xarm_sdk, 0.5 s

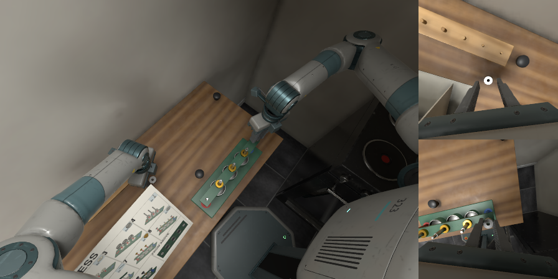R 422 -197 147, 0 0 -100, -26 -97 0, 29. L 606 196 53, 0 0 -100, 57 -82 0, 51. Base. Camera 333 211 876, 26 -33 -91, -70 -72 6
right.set_servo_cartesian([421.8, -196.6, 146.9, -179.8, 0.2, -15.1])
right.set_gripper_position(192)
left.set_servo_cartesian([606.3, 195.6, 52.8, 179.9, -0.1, 35.0])
left.set_gripper_position(338)
base.move(0.0, 0.0, 0.0)

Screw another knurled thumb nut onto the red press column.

right.set_servo_cartesian([423.4, -197.2, 133.9, -179.9, 0.1, -15.1])
right.set_gripper_position(8)
left.set_servo_cartesian([605.7, 195.7, 19.3, 179.9, -0.1, 35.0])
